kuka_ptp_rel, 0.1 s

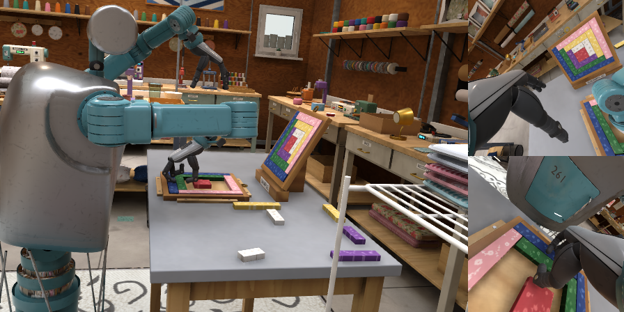R joints 107 10 -101 90 130 -81 -90, 382 6 16, -1 -6 -100, -96 28 0, 16, tips 17 25 107, 18 67 108, 7 45 63. L joints 138 33 -80 103 88 -98 70, 510 114 312, 0 0 -100, -100 0 0, 96, tips 15 12 123, 21 -106 124, 4 -106 125. Torso joints 176. Base. Camera -106 -1160 411, 48 85 -23, 87 -48 8

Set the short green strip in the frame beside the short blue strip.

R: GRIP(19.8)
